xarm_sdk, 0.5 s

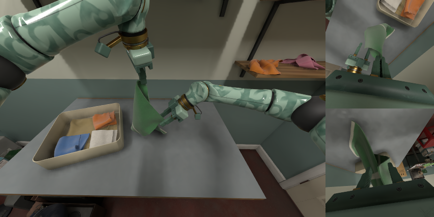R 510 0 192, -1 70 -71, -100 -2 0, 46. L 514 71 388, 27 -1 -96, 88 42 24, 3. Base. Head 0 40. Camera 154 0 558, 77 0 -64, 0 -100 0
right.set_servo_cartesian([509.8, 0.4, 192.1, -179.8, 44.6, -88.7])
right.set_gripper_position(354)
left.set_servo_cartesian([514.3, 70.9, 388.0, 166.0, 7.1, 113.8])
left.set_gripper_position(20)
base.move(0.0, 0.0, 0.0)
head.move(0.1, 40.0)

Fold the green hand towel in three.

right.set_servo_cartesian([509.9, 2.6, 190.8, -179.4, 44.7, -88.6])
right.set_gripper_position(45)
left.set_servo_cartesian([514.0, 70.5, 388.2, 166.1, 7.1, 113.9])
left.set_gripper_position(8)
